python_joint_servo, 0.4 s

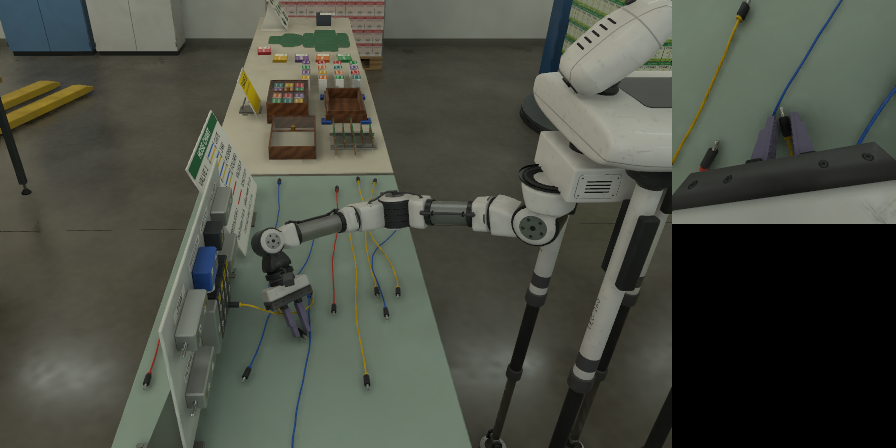R joints 35 76 -81 68 109 -95 -90, 798 84 18, -34 47 -82, 83 56 -2, 20. Torso joints 612. Base. Camera 763 1075 939, -4 -85 -53, -100 4 1
arm.servo_j([0.620, 1.325, -1.406, 1.182, 1.899, -1.665, -1.578])
arm.gripper.move(0.020)
torso.move(0.612)
base.move(0.000, 0.000, 0.000)

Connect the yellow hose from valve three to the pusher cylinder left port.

arm.servo_j([0.614, 1.329, -1.400, 1.149, 1.897, -1.679, -1.602])
